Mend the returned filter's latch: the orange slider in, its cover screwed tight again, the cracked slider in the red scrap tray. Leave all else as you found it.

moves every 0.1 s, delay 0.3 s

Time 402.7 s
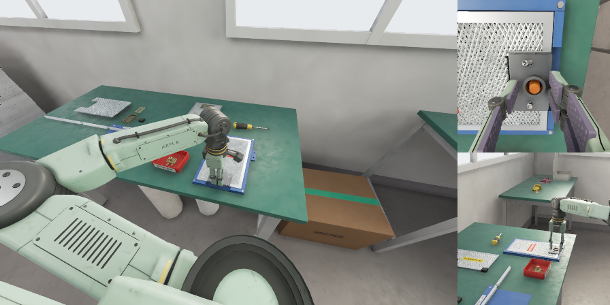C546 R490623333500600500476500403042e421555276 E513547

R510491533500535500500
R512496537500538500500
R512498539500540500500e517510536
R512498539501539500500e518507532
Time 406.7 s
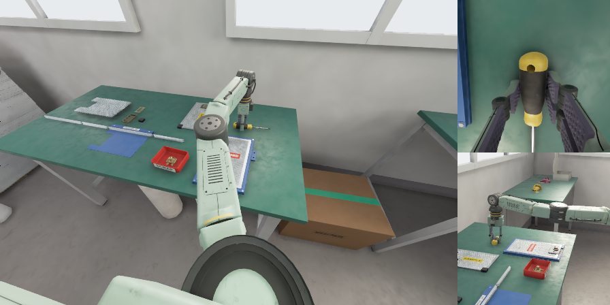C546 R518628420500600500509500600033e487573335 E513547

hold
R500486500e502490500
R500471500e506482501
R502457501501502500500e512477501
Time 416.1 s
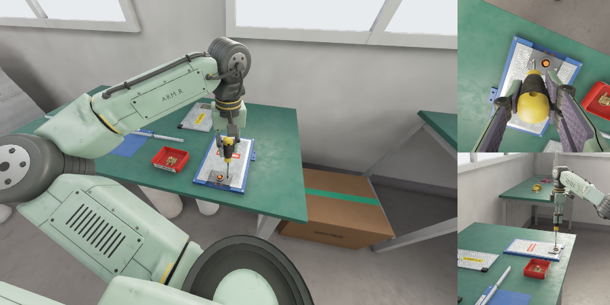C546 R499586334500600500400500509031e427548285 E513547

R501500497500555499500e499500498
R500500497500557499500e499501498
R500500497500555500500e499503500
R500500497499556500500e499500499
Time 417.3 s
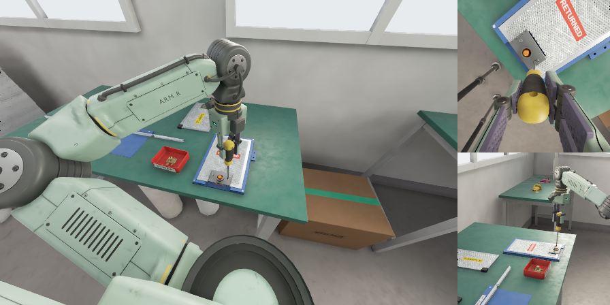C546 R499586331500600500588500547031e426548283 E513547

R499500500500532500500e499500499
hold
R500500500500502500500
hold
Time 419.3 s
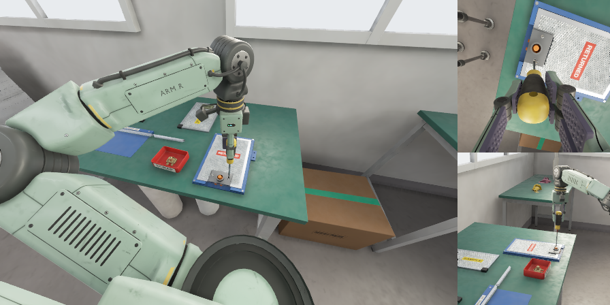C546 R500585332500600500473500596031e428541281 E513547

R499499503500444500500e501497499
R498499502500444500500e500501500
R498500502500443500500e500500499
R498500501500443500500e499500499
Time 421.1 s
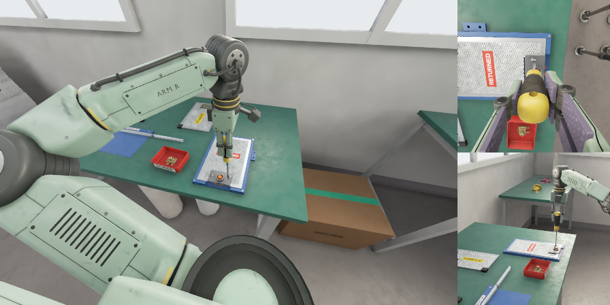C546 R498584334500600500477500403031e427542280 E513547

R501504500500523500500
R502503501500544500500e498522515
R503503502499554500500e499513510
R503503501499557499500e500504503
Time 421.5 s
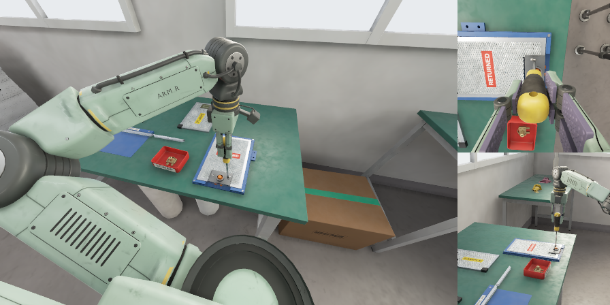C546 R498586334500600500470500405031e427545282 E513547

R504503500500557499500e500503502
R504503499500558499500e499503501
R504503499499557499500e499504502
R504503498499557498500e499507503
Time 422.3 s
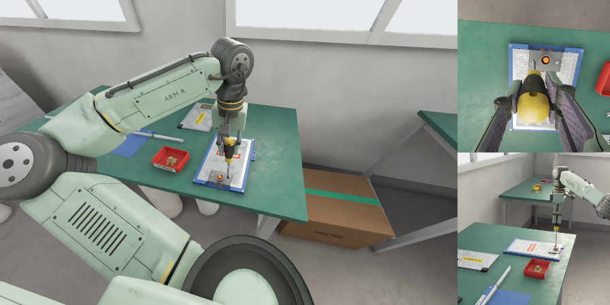C546 R500586333498600501407498538031e428548286 E513547

R501503497498556499500e497502497
R500503496498558499500e497503497
R499503496499557499500e497506498
R498501498499557499500e497502496
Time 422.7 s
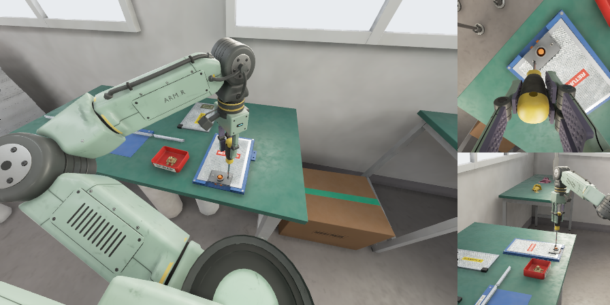C546 R500586332498600501468499595031e427548285 E513547

R497500499499557500500e498496494
R497500499499556500500e498498496
R497500499500557500500e498502498
R497500500500555500500e498501497
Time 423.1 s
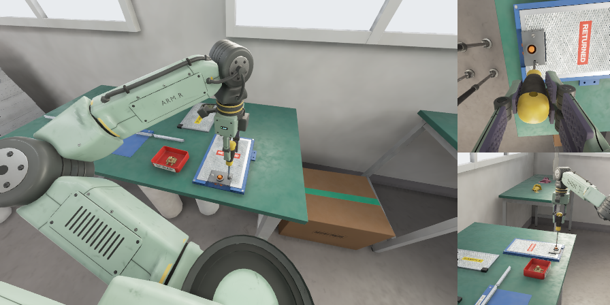C546 R500586331500600500551500586031e426548283 E513547

R497500501500556500500e499500498
R497500502500553500500e499502500
R498500501500533500500
R500500500500512501500
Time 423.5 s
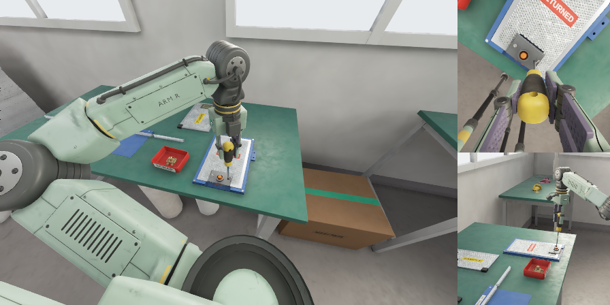C546 R498586331500600500598500519031e426549282 E513547

hold
hold
R499498500
R500496500500496500500e501493497
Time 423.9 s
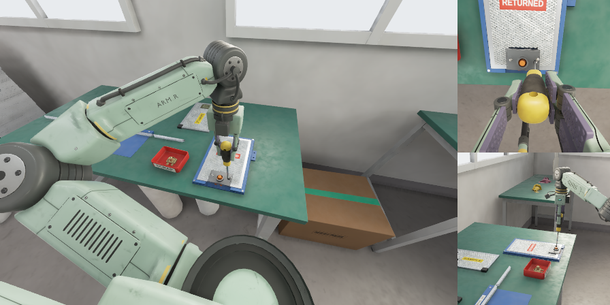C546 R498586331500600500597500478031e426550283 E513547

R501496500500476500500e503482491
R503498499500455500500e505473485
R503500499500445500500e504480489
R503500499500444500500e502490495
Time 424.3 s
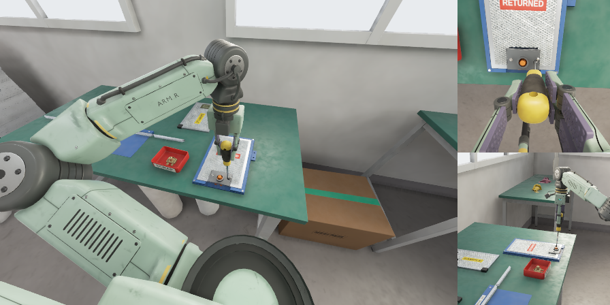C546 R498585331500600500599500484031e426547282 E513547

R503500501500443500500e501497501
R503500501500444500500e501501503
R503499502500443500500e501502504
R502499502500444500500e502498502
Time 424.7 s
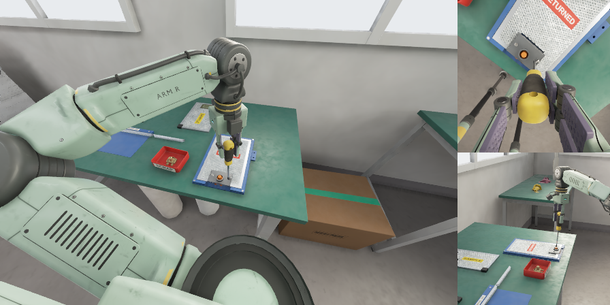C546 R499585331500600500579500561031e428541279 E513547

R501500502500443500500e501498501
R501500503500443500500e500501503
R501500503500444500500e500503504
R500500503500444500500e501500501
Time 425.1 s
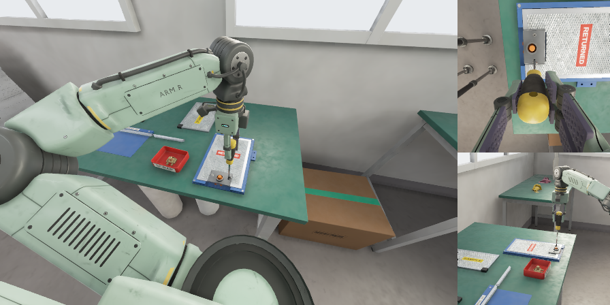C546 R500585332500600500506500600031e428540280 E513547

R499500503500444500500e501497499
R498499503500444500500e500501501
R498499503500444500500e500500500
R498500502500443500500e500498497
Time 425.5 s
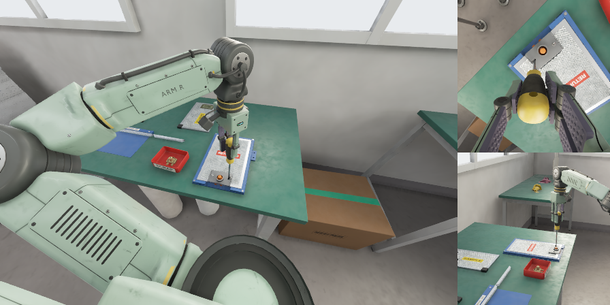C546 R500585333500600500428500569031e428540281 E513547

R497500501500443500500e499500498
R497500500500443500500e497506501
R497500500500444500500e498504500
R497500499500444500500e499500497
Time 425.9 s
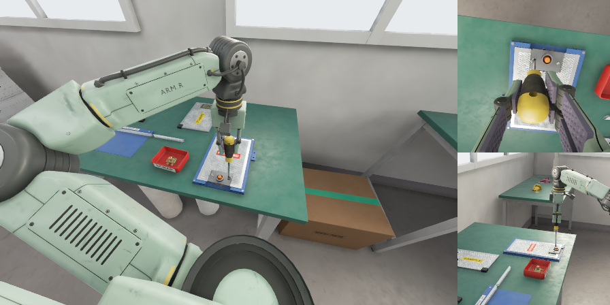C546 R499585334500600500400500491031e428540280 E513547

R497499499500443500500e499500497
R497500498500446500500e499500497
R498504499500466500500
R500506500500492500500
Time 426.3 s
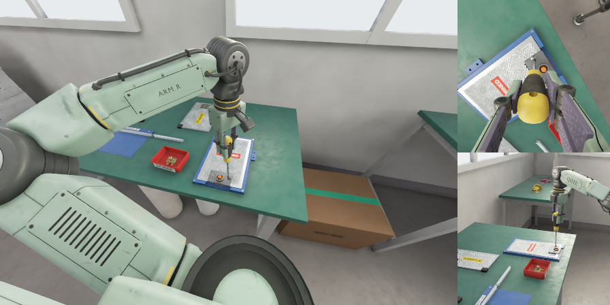C546 R498585334500600500441500419031e428541280 E513547

R501506501500522500500
R502506502500546500500
R503506502499555500500e498520514
R504506501499557499500e499513509
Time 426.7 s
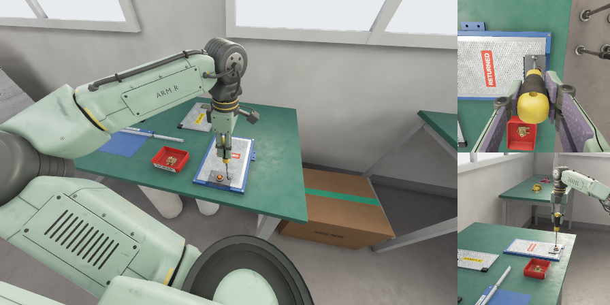C546 R497586334500600500471500404031e427543281 E513547

R504506500500558499500e499506503
R504506500500558499500e500502501
R504506499499558499500e499504501
R504506499499558499500e499504501
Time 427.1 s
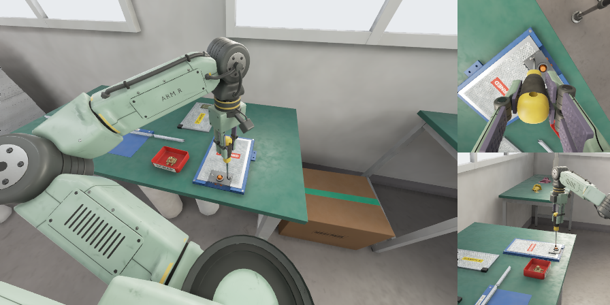C546 R499586334499600500411499454031e427548285 E513547

R503506498499558498500e498507501
R503506498499558498500e497508501
R503506497499558498500e498504499
R502506497499558498500e498502497
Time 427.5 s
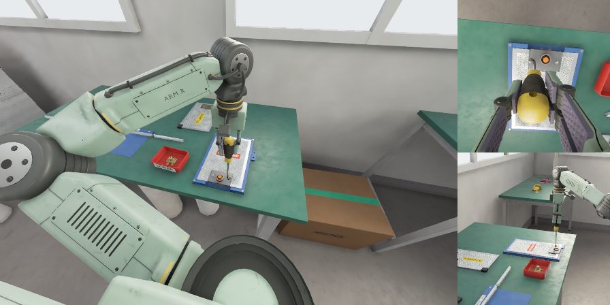C546 R500585334498600500404498527031e428548286 E513547

R501506496498557498500e497506498
R500506496498558499500e497506499
R500506496498558499500e497503497
R499506497498559499500e497505498
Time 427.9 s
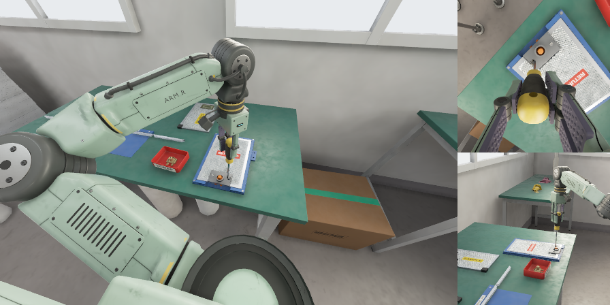C546 R500586333499600501457498590031e427548285 E513547

R498506498498557500500e498506500
R497506499498557500500e498503498
R497506499499558500500e498503497
R497506500499557500500e498502497
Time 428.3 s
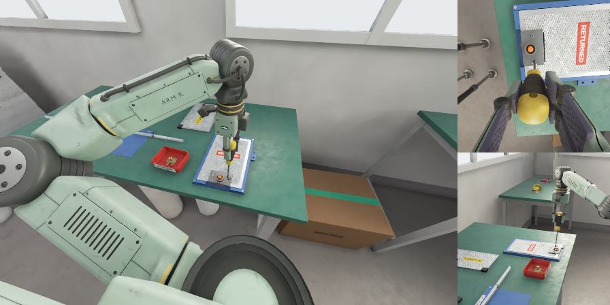C546 R500586331500600501551499586031e426549284 E513547

R497506501499557500500e498501497
R498506501499554500500e499497496
R499506501499534500500e499497496
R500506501499513500500e499499498
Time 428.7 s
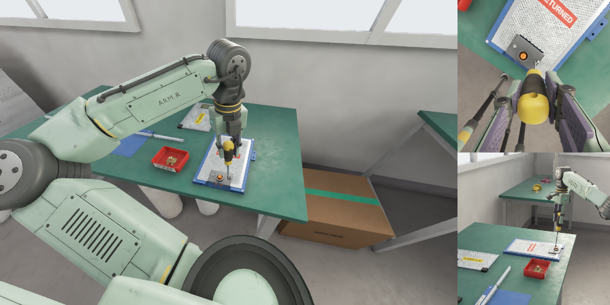C546 R498586331500600501598500519031e426548283 E513547

hold
R500506500
hold
R500502500
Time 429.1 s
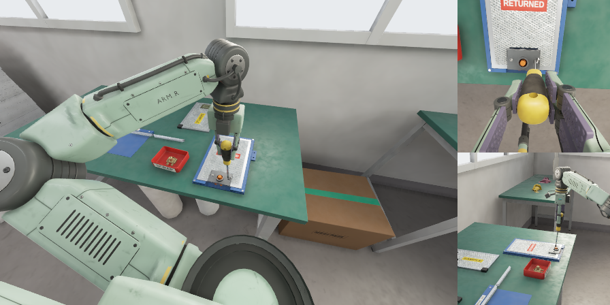C546 R498586332499600500598501478031e426547282 E513547

R501499500500497500500
R502498499500477500500e502486492
R502498499500456500500
R502499499500446499500e503487493
R503500500500444499500e501499501
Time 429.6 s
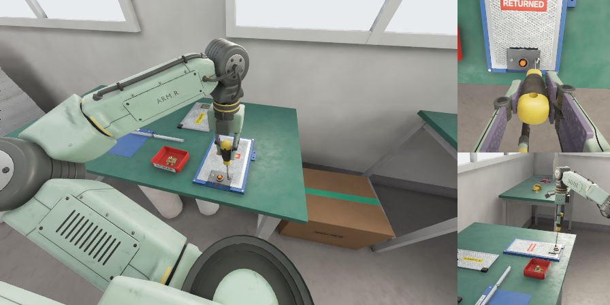C546 R498585331500600500598500480031e426546281 E513547

R503500501500443500500e501502504
R503500501500443500500e502498502
R503500501500443500500e502498502
R502500502500444500500e501500503
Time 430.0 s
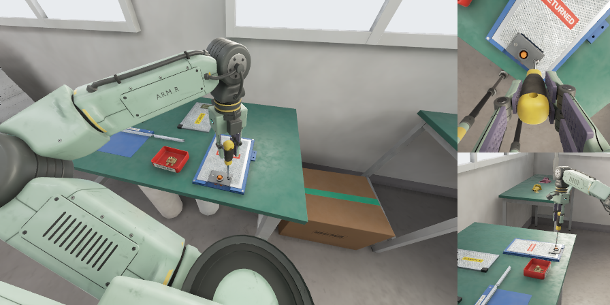C546 R499585331500600500585500552031e427541279 E513547

R501500503500444500500e501502505
R501500503500443500500e502499503
R500500503500444500500e501499501
R500500503500443500500e501501502
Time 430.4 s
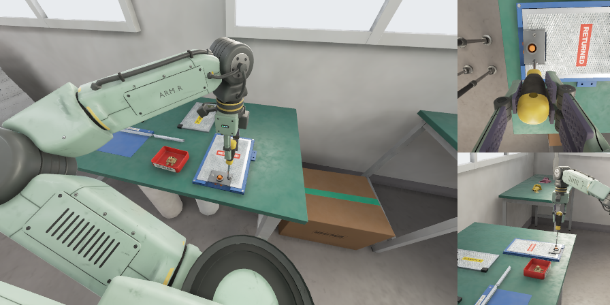C546 R500585332500600500517500599031e428541280 E513547

R499500503500444500500e500503503
R499500503500444500500e500500500
R498499502500443500500e500498498
R497499501500444500500e499501499
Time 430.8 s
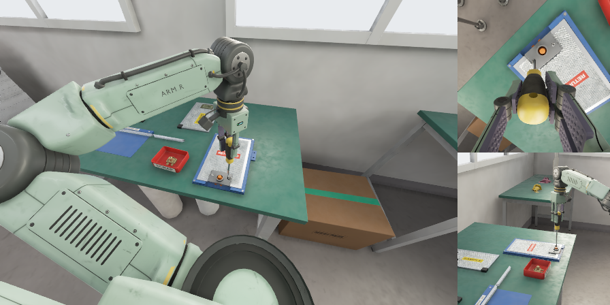C546 R500585333500600500428500570031e428541281 E513547

R497500501500445500500e498501499
R497500501500443500500e499498497
R497500500500443500500e499500497
R497500499500444500500e498503498
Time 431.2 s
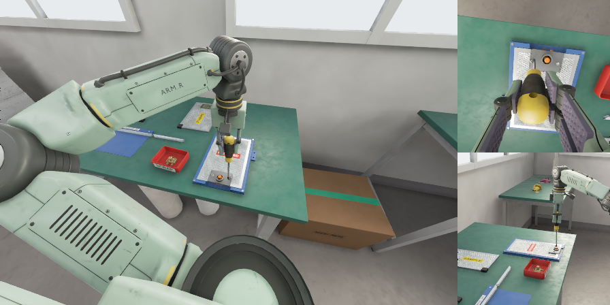C546 R499585334500600500400500492031e428541281 E513547

R497500499500445500500e499499496
R498500499500447500500e498501497
R499500499500467500500
R499500500500489500500
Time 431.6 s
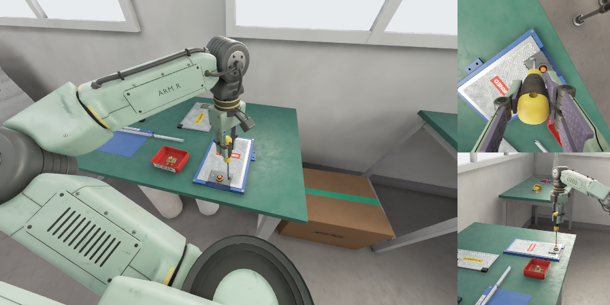C546 R498585334500600500433500426031e428541280 E513547

hold
hold
R499500500
R498501501
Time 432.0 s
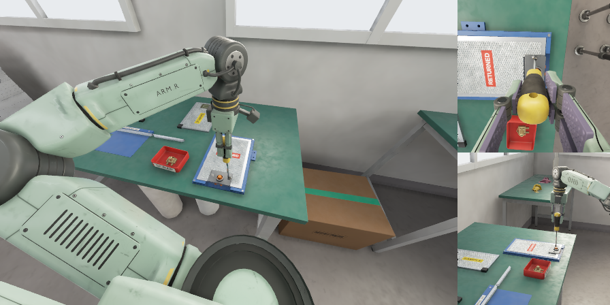C546 R497585334500600500478500402031e428540279 E513547

R498504501
R499506501500504500500
R501506501500523500500
R503506503500545500500
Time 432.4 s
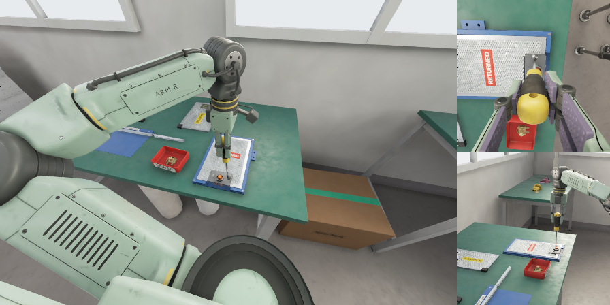C546 R497585334500600500478500403031e427541279 E513547

R505506503500555500500e499518515
R505506502500557500500e500512510
R506506500500557499500e500506505
R506506500500557499500e500506504
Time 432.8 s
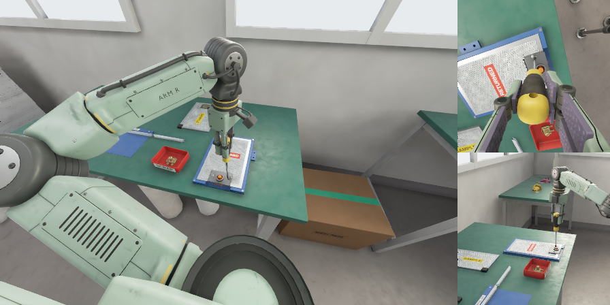C546 R498586335499600500430499429031e427547284 E513547

R506506499499557499500e500506504
R505506498499558498500e499503500
R505506496499557498500e498502498
R504506495499557498500e497507500
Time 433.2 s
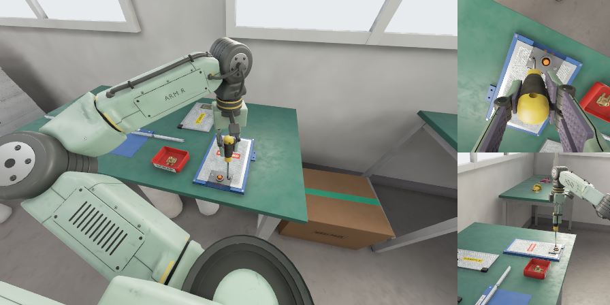C546 R500586335498600500400498507031e428548287 E513547

R504506495498558498500e497506500
R502506495498558498500e497506499
R501506494498558499500e496507498
R500506494498557499500e497505497
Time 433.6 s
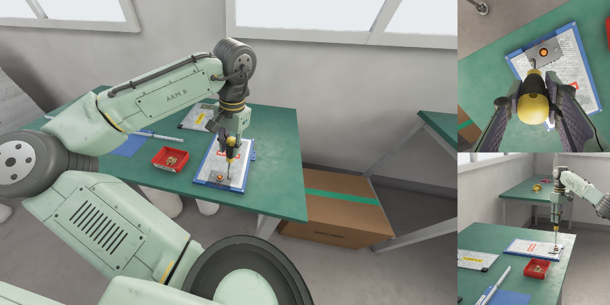C546 R501586334498600501439498580031e428548287 E513547

R499506494497557499500e496503495
R497506495497557499500e496507497
R496506495497558500500e496506497
R496506496498556500500e497499493
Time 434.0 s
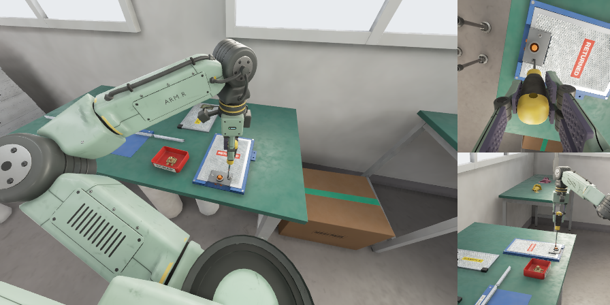C546 R501586331499600502520498598031e427548285 E513547

R495506497498557501500e497500495
R495506499498557501500e497506499
R495506500498557501500e498503498
R495506501498553501500e499495494
